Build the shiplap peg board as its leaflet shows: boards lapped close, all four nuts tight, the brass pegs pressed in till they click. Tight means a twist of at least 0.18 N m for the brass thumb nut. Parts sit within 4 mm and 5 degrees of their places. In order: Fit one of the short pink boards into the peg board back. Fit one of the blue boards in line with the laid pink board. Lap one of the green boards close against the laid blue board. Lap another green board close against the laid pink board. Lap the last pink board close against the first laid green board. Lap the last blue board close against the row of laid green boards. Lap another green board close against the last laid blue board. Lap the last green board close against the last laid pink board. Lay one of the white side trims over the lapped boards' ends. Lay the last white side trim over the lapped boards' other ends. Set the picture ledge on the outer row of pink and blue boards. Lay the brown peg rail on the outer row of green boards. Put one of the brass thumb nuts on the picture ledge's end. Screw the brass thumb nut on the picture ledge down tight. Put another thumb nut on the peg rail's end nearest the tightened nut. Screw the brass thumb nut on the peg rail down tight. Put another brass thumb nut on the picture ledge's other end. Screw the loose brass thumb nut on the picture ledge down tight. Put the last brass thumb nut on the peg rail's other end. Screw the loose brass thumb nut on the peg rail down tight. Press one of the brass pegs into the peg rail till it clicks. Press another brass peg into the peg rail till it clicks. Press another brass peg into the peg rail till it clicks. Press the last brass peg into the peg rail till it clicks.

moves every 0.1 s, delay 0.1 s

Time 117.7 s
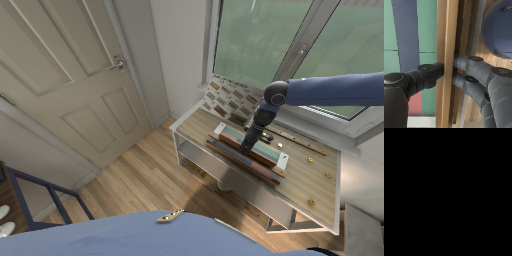C550 R580658351498600496440496420006t500485675i515514677m485514677e669530309

R500495499
R499494499501500500500
hold
hold
hold
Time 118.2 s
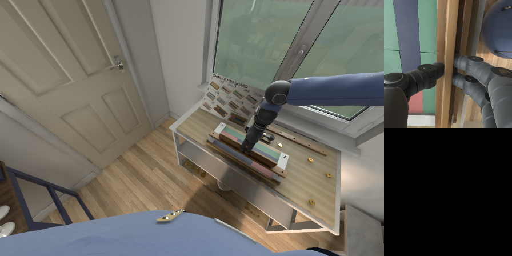C550 R580657350498600497440497420006t500485675i515514677m485514677e670529308

R498498500499500499500t500519491
hold
R498500500499500500500
R499501499
R499500499
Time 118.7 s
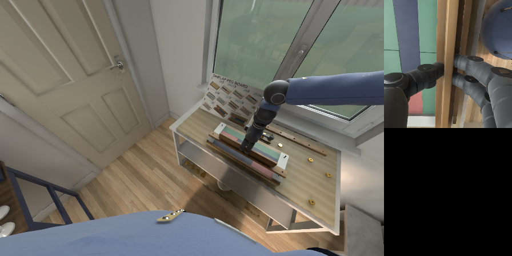C550 R580657350499600496440496420006t500485676i515514677m485514677e669529309

R499499499500499500500
R499499500500500500500
R499499500500501500500
R498500500
R498501500
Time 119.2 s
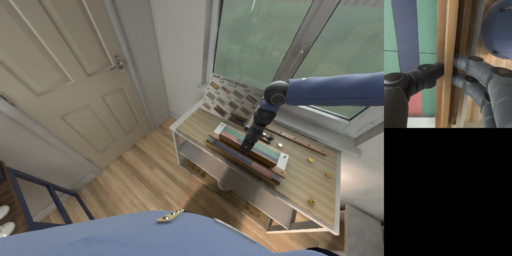C550 R580658350498600496440495420006t500485675i515514677m485514677e669530309

hold
hold
hold
R498501500
R499503500
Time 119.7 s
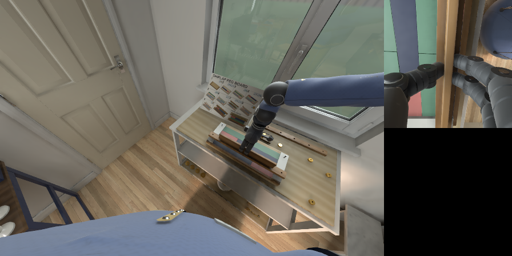C550 R580659350498600495439495421006t500485676i515514677m485514677e669530309

R499505500e499503501
R499505500
R498507499
R498508499
R498505499
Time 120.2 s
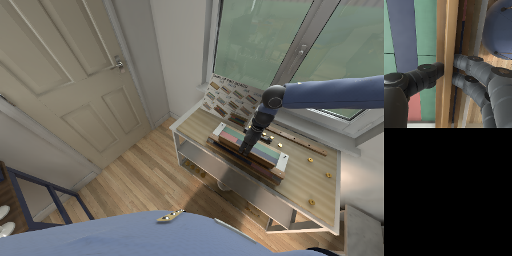C550 R580663350498600495440495420006t500485676i515514677m485514678e669532310

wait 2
R499498500t500514494i500487495m500487495
R499497500t500505498i500496498m500496498
Rt500499500i500501500m500501500
R498495500t500498500i500502500m500502500
R498492499t500498500i500502500m500502500
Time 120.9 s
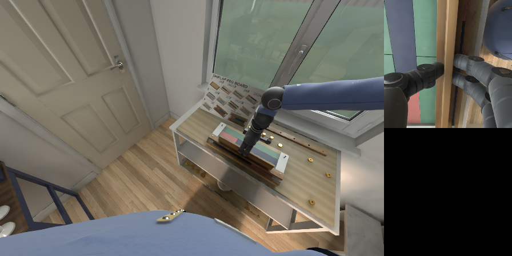C550 R580664350498600496440495421009t500484676i515515678m485515678e669534310

R499488499t500500499i500499500m500499500
R501483500t500496500i500505500m500505500
R506479502t500487500i500513500m500513500
R521480508500500499500t500481501i500520500m500520500e511487483
R537485515501500499500i500516500m500516500e515489476
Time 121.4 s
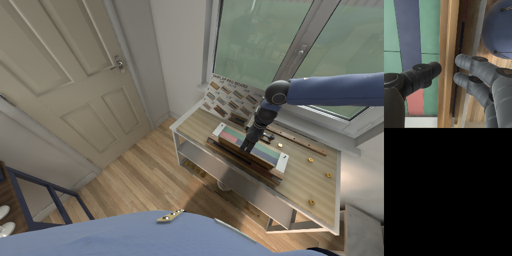C550 R582657351498600496440496420026t500475676i515523678m485523678e670530308

R549492521
R554497523t500496500
R555499523
R555499524501500499500e512502480
R555498524e510499482
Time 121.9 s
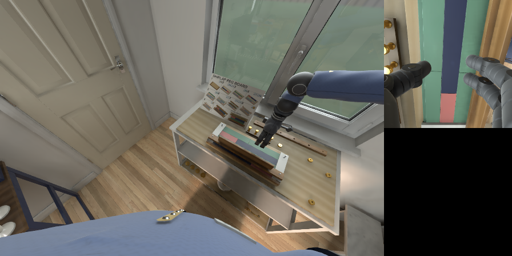C550 R609655363498600496440496420051t500463676i515536678m485536678e678528295

R555498523502500498500e508500485
R555498523e507501487
R555498523
R555498524
R555498524
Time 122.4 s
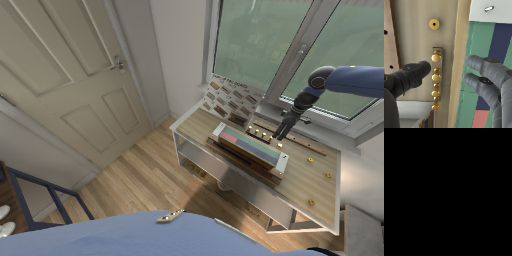C550 R639654376499600497440497420051t500462676i515536678m485536678e682527287

R555499523502500498500e500502501
R554501523e498502505
R551511522e496508510
R545524519
R531536513
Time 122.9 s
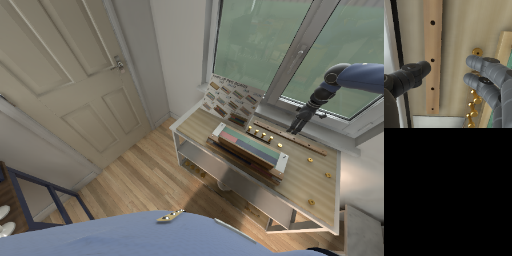C550 R667658388499600498440498420051t500462676i515536678m485536678e682529289

R517542508
R505536503
R500524500
R498511499
hold
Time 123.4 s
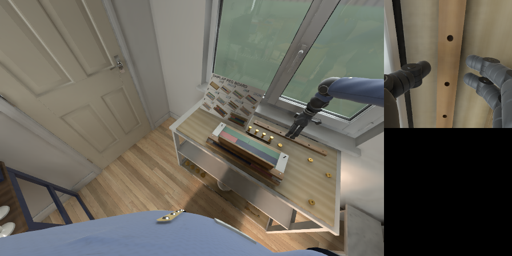C550 R675675391500600498440499420051t500462676i515536678m485536678e680539294

hold
R498499499
hold
hold
hold
